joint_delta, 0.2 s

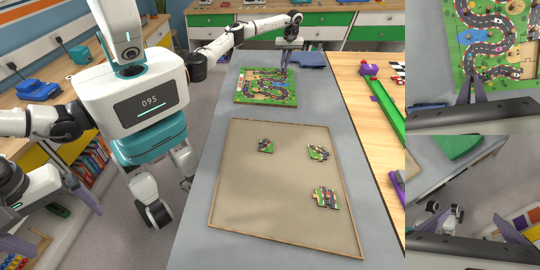R joints -7 126 28 116 130 -89 37, 341 -319 195, 0 0 -100, 0 -100 0, 128. L joints 83 112 -79 47 -91 95 -113, 60 814 42, 0 0 -100, -74 -67 0, 10. Torso joints 194. Base. Camera 670 -147 628, -60 37 -71, 59 80 -8

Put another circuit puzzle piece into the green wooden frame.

L499504499508502499529490 B500500500
